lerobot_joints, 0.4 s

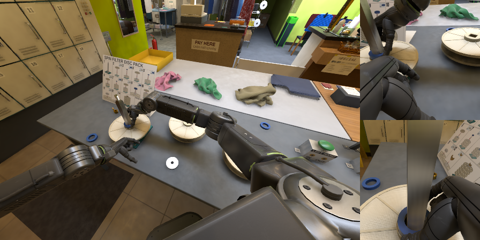R joints 63 17 -65 73 68 -48 39, 614 68 85, -19 55 -82, 94 33 0, 33, tips 13 6 104, 13 66 105, 5 38 52, -9 36 47, -18 35 43. L joints 61 57 -80 129 48 -43 77, 430 52 85, -15 -56 -82, -97 26 0, 50, tips 13 4 105, 13 -82 105, 5 -36 62, -8 -33 55, -18 -33 50. Torso joints 689. Base. Head -21 46. Camera 129 -28 539, 64 -25 -72, -36 -93 0
{"right_j1.pos": 63.1, "right_j2.pos": 16.5, "right_j3.pos": -65.2, "right_j4.pos": 72.8, "right_j5.pos": 68.4, "right_j6.pos": -47.7, "right_j7.pos": 38.8, "right_grip.pos": 41, "right_thumb_x.pos": 12.6, "right_thumb_y.pos": 6.0, "right_thumb_z.pos": 104.5, "right_index_x.pos": 12.8, "right_index_y.pos": 65.9, "right_index_z.pos": 105.4, "right_middle_x.pos": 5.1, "right_middle_y.pos": 37.7, "right_middle_z.pos": 52.3, "right_ring_x.pos": -8.8, "right_ring_y.pos": 35.6, "right_ring_z.pos": 47.3, "right_little_x.pos": -18.3, "right_little_y.pos": 34.7, "right_little_z.pos": 42.9, "left_j1.pos": 61.3, "left_j2.pos": 56.5, "left_j3.pos": -79.9, "left_j4.pos": 128.7, "left_j5.pos": 48.4, "left_j6.pos": -42.9, "left_j7.pos": 77.4, "left_grip.pos": 63, "left_thumb_x.pos": 12.6, "left_thumb_y.pos": 3.8, "left_thumb_z.pos": 104.8, "left_index_x.pos": 13.0, "left_index_y.pos": -82.3, "left_index_z.pos": 105.4, "left_middle_x.pos": 5.2, "left_middle_y.pos": -36.2, "left_middle_z.pos": 61.9, "left_ring_x.pos": -8.5, "left_ring_y.pos": -33.5, "left_ring_z.pos": 55.5, "left_little_x.pos": -18.0, "left_little_y.pos": -33.2, "left_little_z.pos": 50.1, "t1.pos": 688.6, "forward.pos": 0.0, "left.pos": 0.0, "turn_left.pos": 0.0, "pan.pos": -20.9, "tilt.pos": 46.2}

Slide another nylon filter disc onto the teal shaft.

{"right_j1.pos": 64.4, "right_j2.pos": 25.3, "right_j3.pos": -62.7, "right_j4.pos": 79.2, "right_j5.pos": 71.9, "right_j6.pos": -51.0, "right_j7.pos": 39.2, "right_grip.pos": 63, "right_thumb_x.pos": 12.5, "right_thumb_y.pos": -5.5, "right_thumb_z.pos": 104.5, "right_index_x.pos": 12.7, "right_index_y.pos": 81.7, "right_index_z.pos": 105.4, "right_middle_x.pos": 5.1, "right_middle_y.pos": 36.1, "right_middle_z.pos": 59.1, "right_ring_x.pos": -8.8, "right_ring_y.pos": 34.6, "right_ring_z.pos": 52.3, "right_little_x.pos": -18.3, "right_little_y.pos": 33.2, "right_little_z.pos": 47.0, "left_j1.pos": 61.3, "left_j2.pos": 56.5, "left_j3.pos": -79.9, "left_j4.pos": 128.7, "left_j5.pos": 48.3, "left_j6.pos": -42.9, "left_j7.pos": 77.5, "left_grip.pos": 62, "left_thumb_x.pos": 12.6, "left_thumb_y.pos": 3.6, "left_thumb_z.pos": 104.9, "left_index_x.pos": 13.0, "left_index_y.pos": -81.5, "left_index_z.pos": 105.4, "left_middle_x.pos": 5.2, "left_middle_y.pos": -36.4, "left_middle_z.pos": 61.3, "left_ring_x.pos": -8.5, "left_ring_y.pos": -33.5, "left_ring_z.pos": 55.4, "left_little_x.pos": -17.8, "left_little_y.pos": -33.2, "left_little_z.pos": 50.2, "t1.pos": 688.9, "forward.pos": 0.0, "left.pos": 0.0, "turn_left.pos": 0.0, "pan.pos": -20.9, "tilt.pos": 46.2}
